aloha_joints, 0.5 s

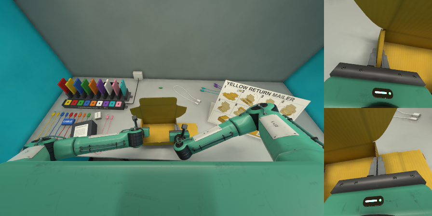R joints 58 28 -122 117 -15 -91 117, 452 -93 49, 84 3 -54, 3 -100 0, 2. L joints 32 39 -83 119 0 -81 86, 448 132 28, 60 2 -80, 3 -100 0, 9. Torso joints 774. Base. Head 0 55. Camera 123 1 734, 57 0 -82, 0 -100 0
[0.565, 0.680, -1.450, 2.078, -0.005, -1.415, 1.499, 0.09, 1.013, 0.492, -2.131, 2.046, -0.260, -1.586, 2.050, 0.02, 0.774, 0.000, 0.000, 0.000, 0.001, 0.962]

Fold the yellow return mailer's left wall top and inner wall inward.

[0.547, 0.677, -1.460, 2.022, -0.024, -1.347, 1.502, 0.07, 1.011, 0.492, -2.132, 2.034, -0.262, -1.587, 2.053, 0.00, 0.772, 0.000, 0.000, 0.000, 0.001, 0.961]
